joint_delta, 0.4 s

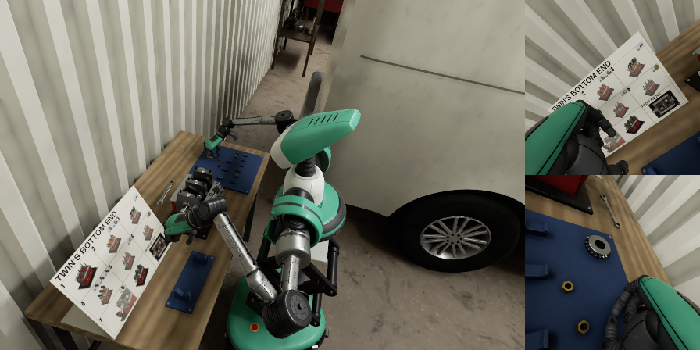R joints 92 66 -108 63 137 -52 -75, 551 -441 1, 0 0 -100, 63 77 0, 3, tips 18 34 106, 18 59 108, 6 44 71, -9 40 62, -21 39 56. L joints 101 101 -63 134 90 -81 33, 381 339 282, 0 1 -100, -100 1 0, 22, tips 15 -21 124, 15 -73 125, 6 -43 74, -10 -40 66, -21 -39 60. Torso joints 230. Base. Camera 95 935 1112, 9 -77 -63, -96 -23 14

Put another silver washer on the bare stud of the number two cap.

R592553497620409480625497t501504499i501495498m500500496r500500496l500500497 L499501499500499501500500t500500500i500500500m500500499r500500500l500500500 B500500500
